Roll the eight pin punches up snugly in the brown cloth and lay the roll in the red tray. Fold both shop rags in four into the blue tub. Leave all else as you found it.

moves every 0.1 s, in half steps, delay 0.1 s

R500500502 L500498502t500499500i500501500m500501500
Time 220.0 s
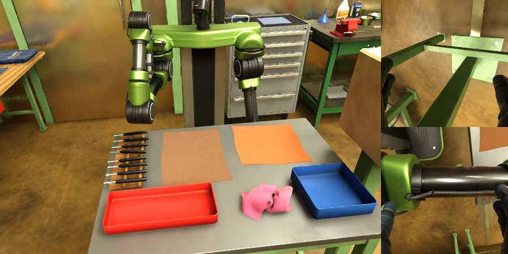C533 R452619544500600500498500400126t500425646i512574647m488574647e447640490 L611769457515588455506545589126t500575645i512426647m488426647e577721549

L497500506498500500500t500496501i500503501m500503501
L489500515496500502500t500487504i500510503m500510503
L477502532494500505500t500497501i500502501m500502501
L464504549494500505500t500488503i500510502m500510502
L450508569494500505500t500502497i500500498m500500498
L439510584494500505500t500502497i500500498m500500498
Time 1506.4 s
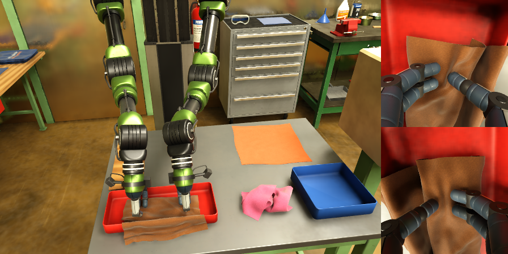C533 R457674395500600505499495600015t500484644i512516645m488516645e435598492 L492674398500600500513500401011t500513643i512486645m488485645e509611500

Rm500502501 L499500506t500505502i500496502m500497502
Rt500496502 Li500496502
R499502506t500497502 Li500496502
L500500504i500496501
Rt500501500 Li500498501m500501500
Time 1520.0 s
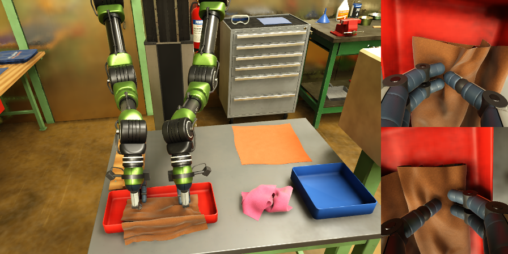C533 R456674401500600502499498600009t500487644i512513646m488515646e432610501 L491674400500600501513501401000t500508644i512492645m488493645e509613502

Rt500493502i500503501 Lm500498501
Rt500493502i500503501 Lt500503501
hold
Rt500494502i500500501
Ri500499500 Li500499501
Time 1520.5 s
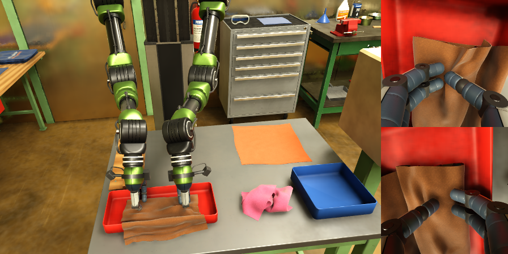C533 R456673401500600501499499600014t500485645i512516647m488516647e432610501 L491674400500600501513501401000t500509644i512491646m488492645e509613502

hold
Rt500494502
Rm500502501
hold
hold
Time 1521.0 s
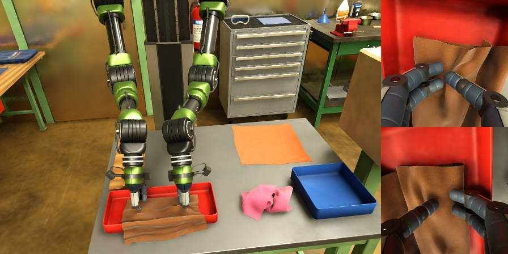C533 R456673401500600501499499600015t500484645i512515647m488516647e432610501 L491674400500600501513501401001t500509644i512490647m488492645e509613502

Rm500502500
hold
Rm500501500
Rt500495502
hold
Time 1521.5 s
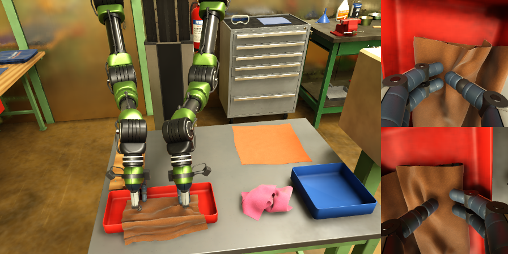C533 R456673401500600501499499600015t500483645i512515647m488517647e432610501 L491674400500600501513501401001t500509644i512490647m488492646e509613502

Rm500499500
Rm500498500 Lt500501501
Rt500496502
hold
hold
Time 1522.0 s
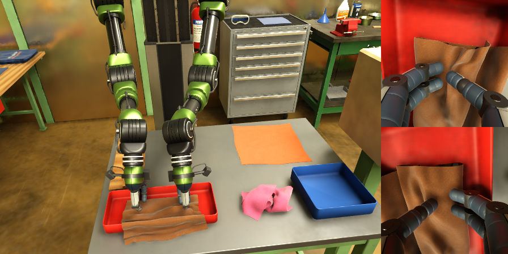C533 R456673401500600501499499600015t500483646i512515647m488515647e432610501 L491674400500600501513501401003t500511645i512490647m488491646e509613502

Rt500497501
hold
R498506504t500495501i500502500m500502500
R498502504 L500494502t500502500i500498500m500497501
R498496504t500493501i500503500m500503500 L500490502t500504500i500496500m500495501
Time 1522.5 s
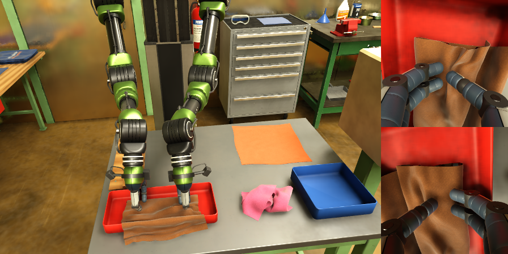C533 R456673401500600501499499600016t500482646i512516647m488516647e432610501 L491674400500600501513501401003t500511645i512490647m488491646e509613502

R498488504 L500482502t500508500i500492500m500491500
R498480504t500493500i500503500m500503500 L498476502t500505500i500495500m500495500
R498474504t500497500 L498472502t500507500i500494500m500493500
R500472504t500500499i500504500m500504500 L498470504i500495500
R500474504t500502499i500503500 L500474504t500505500i500495500m500495500
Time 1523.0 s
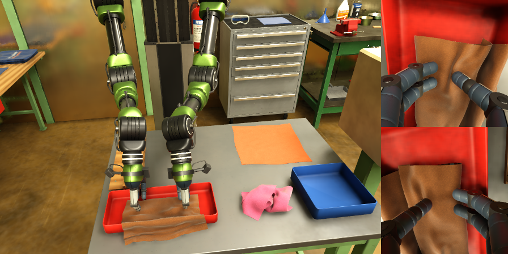C533 R455670401500600502499498600028t500475646i512519647m488519647e432610502 L491670400500600501513501401020t500520645i512482647m488482646e509614502

R500480502t500499499i500505500m500505500 L500480502t500504500i500495500m500495500
Lt500504500i500495500m500495500
Rt500496500i500504500m500504500 Lt500505500i500495500m500495500
R500496502i500504500m500504500 L500496502t500505500i500496500m500495500
R500496504502500500500t500496500i500504500m500504500 L500496504502500500500t500505500i500496500m500495500
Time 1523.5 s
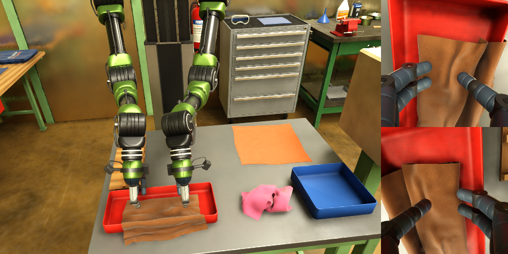C533 R456668401500600502499498600035t500473646i512525647m488525647e432610502 L491668400500600501513501401035t500526645i512475647m488475647e509613502

R502496504t500496500i500504500m500504500 L501496506t500504500i500496500m500495500
R502496504t500496500i500504500m500504500 Lt500504500i500495500m500495500
R504496502t500495500i500505500m500505500 L501498506t500504500i500495500m500496500
L501496506502500500500t500505500i500495500m500496500
R504494504502500500500t500495500i500505500m500505500 Lt500505500i500495500m500496500
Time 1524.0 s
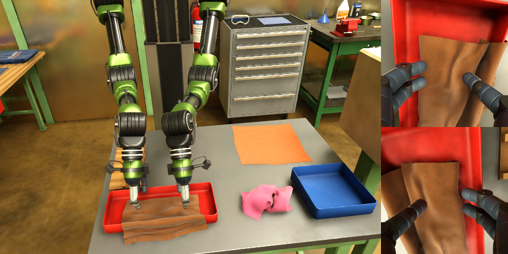C533 R456667401500600503499497600047t500467646i512532647m488532647e433610501 L491667401500600502513502401048t500533645i512468647m488468647e509613502

R504494504t500496500i500504500 L499494506t500504500i500495500m500495500
R504494504t500495500i500506500m500506500 L499494506t500505500i500495500m500495500
R504494504t500496500 L499494508t500504500i500496500m500495500
R506496503t500495500i500506500m500506500 L501494508502500500500t500505500i500495500m500495500
R506494503t500496500 L501494508t500504500i500495500m500495500
